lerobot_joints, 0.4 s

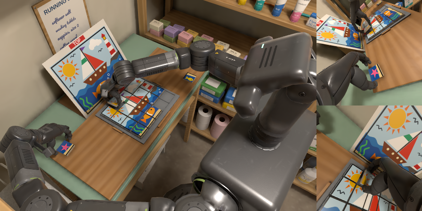R joints 75 18 -83 76 51 -71 55, 577 -36 72, -14 -2 -99, 98 11 -14, 47, tips 15 14 124, 24 76 125, 6 76 125, -10 43 56, -22 42 51. L joints 81 38 -94 53 126 -62 -74, 583 242 66, 0 -1 -100, -24 97 -1, 60, tips 16 -9 125, 23 -84 125, 7 -84 126, -10 -40 66, -22 -39 60. Torso joints 346. Base. Camera 17 349 911, 37 -47 -80, -78 -63 1
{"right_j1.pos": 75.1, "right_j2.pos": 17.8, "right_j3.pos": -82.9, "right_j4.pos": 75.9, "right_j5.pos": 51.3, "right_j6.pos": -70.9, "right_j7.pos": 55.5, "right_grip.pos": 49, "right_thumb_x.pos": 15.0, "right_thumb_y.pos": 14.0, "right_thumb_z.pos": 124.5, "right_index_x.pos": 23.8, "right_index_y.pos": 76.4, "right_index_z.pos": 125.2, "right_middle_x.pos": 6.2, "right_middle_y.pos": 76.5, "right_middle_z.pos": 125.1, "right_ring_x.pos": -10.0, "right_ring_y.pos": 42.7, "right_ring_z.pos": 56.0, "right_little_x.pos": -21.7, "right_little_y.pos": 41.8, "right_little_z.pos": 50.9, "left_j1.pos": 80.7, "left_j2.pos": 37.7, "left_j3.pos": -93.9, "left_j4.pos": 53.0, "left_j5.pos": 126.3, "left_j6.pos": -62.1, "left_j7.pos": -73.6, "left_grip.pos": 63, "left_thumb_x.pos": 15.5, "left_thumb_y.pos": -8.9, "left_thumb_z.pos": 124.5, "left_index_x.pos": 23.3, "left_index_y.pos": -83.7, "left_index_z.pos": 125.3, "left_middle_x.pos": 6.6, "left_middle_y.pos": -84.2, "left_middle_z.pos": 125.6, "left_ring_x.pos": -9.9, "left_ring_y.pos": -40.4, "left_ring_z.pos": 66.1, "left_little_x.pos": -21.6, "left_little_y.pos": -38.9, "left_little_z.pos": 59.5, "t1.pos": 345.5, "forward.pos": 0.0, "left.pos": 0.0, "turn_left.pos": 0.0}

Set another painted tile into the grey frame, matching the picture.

{"right_j1.pos": 75.0, "right_j2.pos": 17.9, "right_j3.pos": -82.9, "right_j4.pos": 75.9, "right_j5.pos": 51.4, "right_j6.pos": -70.8, "right_j7.pos": 55.3, "right_grip.pos": 34, "right_thumb_x.pos": 15.9, "right_thumb_y.pos": 25.8, "right_thumb_z.pos": 122.7, "right_index_x.pos": 23.4, "right_index_y.pos": 70.2, "right_index_z.pos": 124.4, "right_middle_x.pos": 5.7, "right_middle_y.pos": 70.2, "right_middle_z.pos": 124.3, "right_ring_x.pos": -10.1, "right_ring_y.pos": 43.0, "right_ring_z.pos": 55.9, "right_little_x.pos": -21.3, "right_little_y.pos": 41.8, "right_little_z.pos": 50.8, "left_j1.pos": 80.8, "left_j2.pos": 37.5, "left_j3.pos": -93.9, "left_j4.pos": 53.3, "left_j5.pos": 126.1, "left_j6.pos": -61.9, "left_j7.pos": -73.2, "left_grip.pos": 63, "left_thumb_x.pos": 15.6, "left_thumb_y.pos": -8.7, "left_thumb_z.pos": 124.5, "left_index_x.pos": 23.3, "left_index_y.pos": -83.8, "left_index_z.pos": 125.3, "left_middle_x.pos": 6.6, "left_middle_y.pos": -84.4, "left_middle_z.pos": 125.6, "left_ring_x.pos": -9.9, "left_ring_y.pos": -40.2, "left_ring_z.pos": 65.6, "left_little_x.pos": -21.1, "left_little_y.pos": -39.1, "left_little_z.pos": 59.1, "t1.pos": 345.5, "forward.pos": -0.1, "left.pos": -0.1, "turn_left.pos": 0.0}
